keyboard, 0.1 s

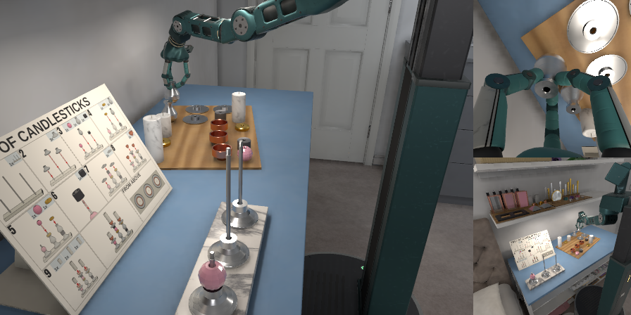R -227 414 1419, -10 99 0, 51 5 -86, 22, tips 0 -23 152, 12 7 149, -18 10 152. Base. Camera 1285, 0 45 89, 100 -1 0

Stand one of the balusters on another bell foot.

> r10 x15 thumb 0 1 0 index -1 -1 0 middle 0 -1 0
